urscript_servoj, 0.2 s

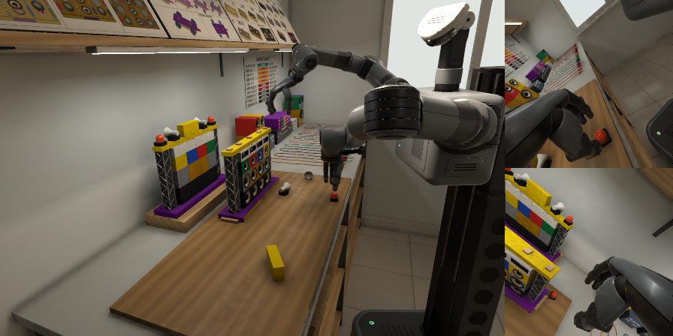R joints 113 104 -93 109 -92 75 -133, 523 -317 297, 0 1 -100, 95 -31 0, 54, tips 17 12 124, 27 82 125, 6 82 125, -16 82 121. L joints 95 57 -95 138 91 -32 -3, 341 -62 80, 0 0 -100, 18 98 0, 41, tips 17 -18 124, 26 -76 124, 6 -76 125, -15 -76 121. Torso joints 629. Base. Camera 544 947 508, 8 -94 -34, -100 -6 -5
servoj([1.9718, 1.8099, -1.6180, 1.8978, -1.6043, 1.3086, -2.3231]) # right
rq_move(112) # right
set_thumb([0.017, 0.012, 0.124]) # right
set_index([0.027, 0.082, 0.125]) # right
set_middle([0.006, 0.082, 0.125]) # right
set_ring([-0.016, 0.082, 0.121]) # right
servoj([1.6635, 0.9918, -1.6595, 2.4022, 1.5957, -0.5529, -0.0608]) # left
rq_move(146) # left
set_thumb([0.017, -0.018, 0.124]) # left
set_index([0.026, -0.076, 0.124]) # left
set_middle([0.006, -0.076, 0.125]) # left
set_ring([-0.015, -0.076, 0.121]) # left
set_torso([0.629])
set_base([0.000, 0.000, 0.0000])

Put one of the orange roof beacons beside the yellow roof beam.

set_index([0.027, 0.081, 0.124]) # right
set_middle([0.006, 0.081, 0.125]) # right
servoj([1.6575, 0.9897, -1.6658, 2.3997, 1.5821, -0.5489, -0.0573]) # left
rq_move(145) # left
set_thumb([0.016, -0.018, 0.124]) # left
set_index([0.026, -0.075, 0.124]) # left
set_ring([-0.015, -0.075, 0.121]) # left
set_base([0.000, 0.000, -0.0003])
